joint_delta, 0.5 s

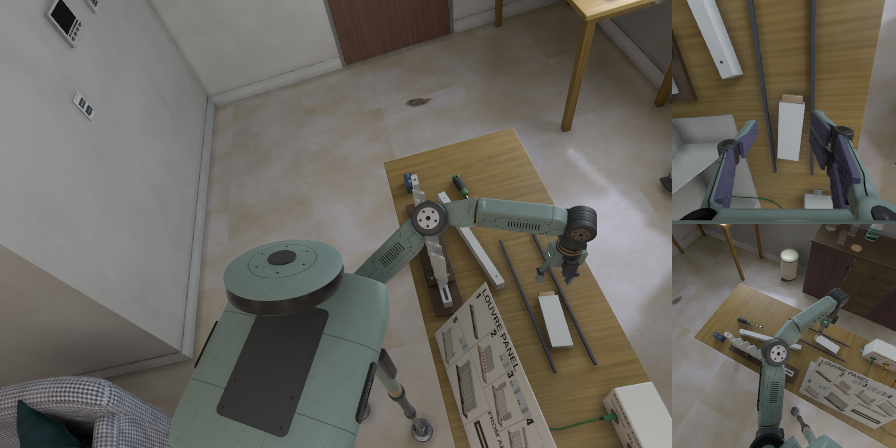R joints 33 115 108 60 54 95 -111, 492 -542 944, -10 11 -99, 35 -93 -14, 66. Torso joints 615. Base. Camera -170 -431 2170, 48 39 -79, 31 -91 -26

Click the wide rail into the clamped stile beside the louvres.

R640491547634750514286500 B500500500
